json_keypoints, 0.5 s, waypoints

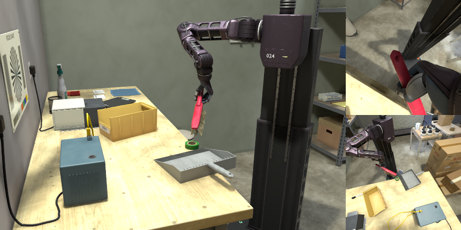R 230 -327 165, 27 -49 -83, -67 53 -52, 0, tips 13 27 103, 17 39 103, 4 38 102, -10 44 101, -23 48 90. Camera 1487 415 556, -78 -55 -30, -58 82 0
{"arm": {"points": [197.7, -268.4, 265.0, 236.3, -331.9, 170.3, 223.0, -321.3, 159.8], "thumb": [13.0, 26.6, 102.8], "index": [16.7, 39.0, 103.4], "middle": [3.7, 37.7, 102.3], "ring": [-10.5, 44.2, 100.8], "little": [-23.5, 47.7, 90.2]}}

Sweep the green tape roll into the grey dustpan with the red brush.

{"arm": {"points": [128.6, -328.1, 202.9, 194.3, -372.9, 112.5, 181.0, -363.9, 100.6], "thumb": [16.2, 51.7, 93.8], "index": [15.8, 25.2, 96.6], "middle": [4.6, 28.9, 96.1], "ring": [-9.1, 38.7, 97.5], "little": [-21.5, 45.3, 89.4]}}
